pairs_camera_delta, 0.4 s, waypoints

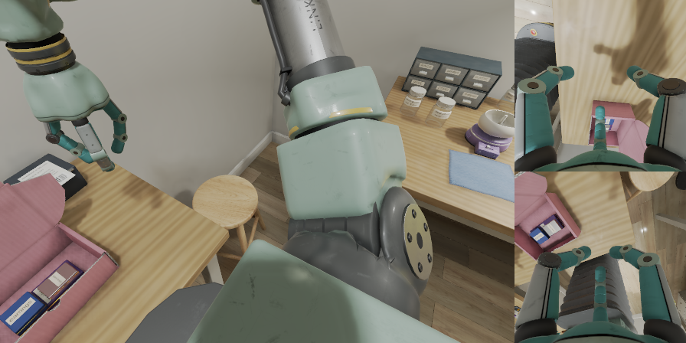R -254 -28 418, 0 70 72, 100 -5 4, 32, tips 0 -24 147, 21 12 146, -21 12 146. L -481 350 221, 0 68 73, -99 12 -12, 86, tips 0 51 147, 43 -25 147, -44 -26 147. Base. Head -60 46. Camera 1343, 0 -69 -72

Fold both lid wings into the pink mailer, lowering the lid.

R: position x=-2 y=+1 z=-1 rotation rx=+0.1 ry=+0.1 rz=-0.1 grip=+1 thumb thumb_x=+0 thumb_y=+0 thumb_z=+0 index index_x=+0 index_y=+0 index_z=+0 middle middle_x=+0 middle_y=+0 middle_z=+0 | L: position x=-1 y=+1 z=+0 rotation rx=+0.1 ry=+0.0 rz=+0.0 grip=+1 index index_x=+0 index_y=+0 index_z=+0 middle middle_x=+0 middle_y=+0 middle_z=+0 | base forward=-8 left=-15 turn_left=-2.3 | head pan=+0.1 tilt=+0.0
